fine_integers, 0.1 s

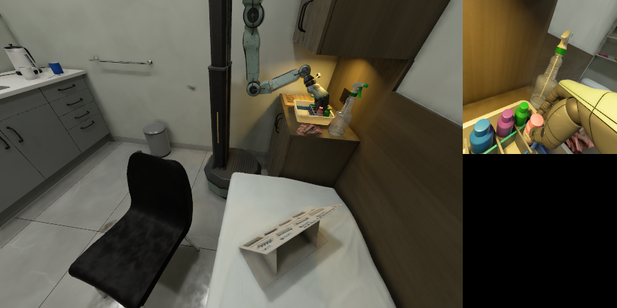R 588 -105 929, 32 4 -95, 48 -87 12, 14, tips 20 31 149, 21 75 150, 8 54 76, -13 52 68. Base. Camera 164 -1278 1375, -11 78 -62, 99 17 3
58846,-10486,92873,29529,7875,5037,1425,1954,3145,14865,2072,7546,15012,827,5413,7555,-1346,5219,6760,0,0,0

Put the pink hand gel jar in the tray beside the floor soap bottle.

58853,-10489,90966,29504,7876,5069,52,2173,4665,14526,2260,6165,14611,823,5416,7547,-1345,5227,6762,-3,0,3
